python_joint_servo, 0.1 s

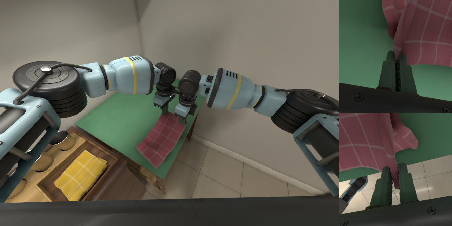R joints 107 22 -87 89 85 -89 10, 515 -73 83, -5 3 -100, 84 -55 -5, 11. L joints 120 3 -110 62 106 -77 -68, 574 13 82, -6 1 -100, -83 55 5, 3. Torso joints 415. Base. Camera 187 -1 518, 66 -1 -75, -2 -100 0
right.servo_j([1.861, 0.387, -1.517, 1.556, 1.476, -1.554, 0.175])
right.gripper.move(0.011)
left.servo_j([2.096, 0.059, -1.912, 1.079, 1.846, -1.349, -1.190])
left.gripper.move(0.003)
torso.move(0.415)
base.move(0.000, 0.000, 0.000)

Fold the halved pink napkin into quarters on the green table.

right.servo_j([1.839, 0.377, -1.551, 1.506, 1.415, -1.517, 0.141])
right.gripper.move(0.005)
left.servo_j([2.027, 0.040, -1.895, 0.966, 1.870, -1.287, -1.287])
left.gripper.move(0.004)
